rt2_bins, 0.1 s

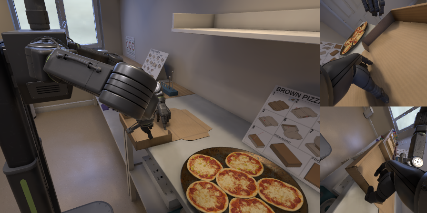R 387 -158 925, 36 0 -93, -1 100 0, 18, tips 14 18 91, 14 61 91, 5 37 63, -9 34 56, -18 33 50. L 524 -1 870, 1 0 -100, 0 100 0, 62, tips 13 11 103, 14 -90 104, 5 -37 62, -8 -34 55, -18 -33 50. Base. Camera 133 -840 1380, 38 83 -40, 91 -41 0

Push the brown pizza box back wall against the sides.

0 126 128 120 128 128 126 215 128 130 128 128 126 128 128 128 128 128 128 128 128 128 128 128 128 128 128 128 128 107 127 127 128 128 128 128 128 128 128 128 128 128 128 128 128 128 128 128
